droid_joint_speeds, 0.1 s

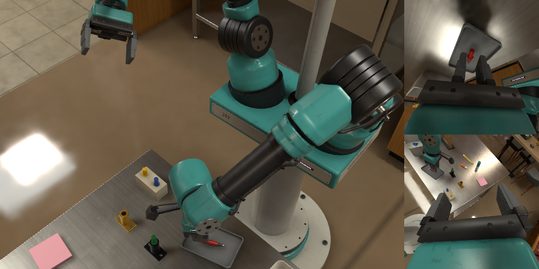R joints 5 -3 116 60 35 56, 493 -260 344, 69 61 -39, 72 -55 42, 94. L joints -9 41 97 149 -54 -27, 580 102 60, -6 10 -99, -85 -53 0, 22. Camera 1006 461 1043, -50 -43 -75, -65 76 1

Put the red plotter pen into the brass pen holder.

[0.00, 0.00, 0.00, 0.00, 0.00, 0.00, 0.00, 0.04, 0.09, 0.07, -0.12, 0.20, 0.07, 0.76]
